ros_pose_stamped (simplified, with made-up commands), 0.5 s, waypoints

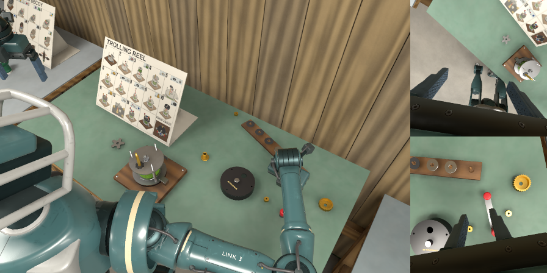R 347 -577 106, 29 -17 -94, -50 -87 0, 40. L 438 208 415, 0 0 -100, 0 -100 0, 110. Base. Camera -223 -403 990, 64 9 -77, 11 -99 -3
right_pose: {position: {x: 0.3469, y: -0.5775, z: 0.1063}, orientation: {x: 0.952, y: -0.255, z: 0.166, w: 0.045}}
right_gripper: {position: 0.0403}
left_pose: {position: {x: 0.4380, y: 0.2082, z: 0.4149}, orientation: {x: 1.000, y: 0.001, z: -0.002, w: 0.002}}
left_gripper: {position: 0.1100}
base: {forward: 0.0000, left: 0.0000, turn_left: 0.000}

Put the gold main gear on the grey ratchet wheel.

right_pose: {position: {x: 0.3323, y: -0.7171, z: 0.0468}, orientation: {x: 0.952, y: -0.255, z: 0.165, w: 0.046}}
left_pose: {position: {x: 0.4380, y: 0.2083, z: 0.4150}, orientation: {x: 1.000, y: 0.001, z: -0.003, w: 0.001}}
base: {forward: 0.0001, left: -0.0001, turn_left: 0.000}
